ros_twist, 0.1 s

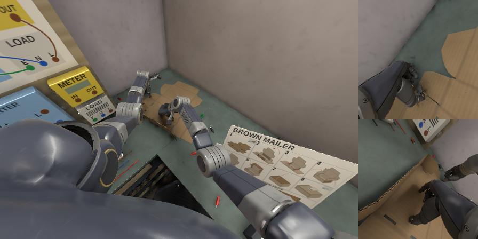R 499 266 17, 14 -1 -99, 7 100 0, 51, tips 13 3 125, 15 94 126, 6 44 73, -10 40 65, -21 40 58. L 650 478 9, -11 -11 -99, -69 -71 16, 10, tips 18 -29 106, 18 -64 107, 7 -43 74, -10 -40 66, -21 -39 59. Base. Head 20 55. Camera 98 27 665, 53 20 -82, 35 -94 0

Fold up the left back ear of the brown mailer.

right_twist: {linear: {x: 0.000, y: 0.000, z: 0.000}, angular: {x: 0.00, y: 0.00, z: 0.00}}
right_gripper: {position: 0.054}
right_thumb: {thumb_x: 0.000, thumb_y: 0.000, thumb_z: 0.000}
right_index: {index_x: 0.000, index_y: 0.000, index_z: 0.000}
right_middle: {middle_x: 0.000, middle_y: 0.000, middle_z: 0.000}
right_ring: {ring_x: 0.000, ring_y: 0.000, ring_z: 0.000}
right_little: {little_x: 0.000, little_y: 0.000, little_z: 0.000}
left_twist: {linear: {x: 0.003, y: -0.002, z: -0.034}, angular: {x: 0.00, y: 0.00, z: 0.00}}
left_gripper: {position: 0.010}
left_thumb: {thumb_x: 0.000, thumb_y: 0.000, thumb_z: 0.000}
left_index: {index_x: 0.000, index_y: 0.000, index_z: 0.000}
left_middle: {middle_x: 0.000, middle_y: 0.000, middle_z: 0.000}
left_ring: {ring_x: 0.000, ring_y: 0.000, ring_z: 0.000}
left_little: {little_x: 0.000, little_y: 0.000, little_z: 0.000}
cmd_vel: {linear: {x: 0.000, y: 0.000}, angular: {z: 0.00}}
head: {pan: 0.00, tilt: 0.00}
